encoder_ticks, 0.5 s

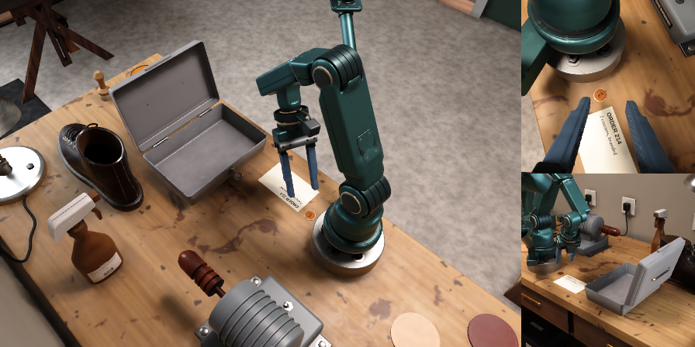R joints 49 22 116 11 73 15, 90 -98 77, -18 50 -85, 94 33 0, 44. Camera 191 413 815, -1 -60 -80, -100 1 1
2610,2298,3365,2179,2877,2214,44

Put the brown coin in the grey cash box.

2587,2382,3434,2163,2800,2129,44
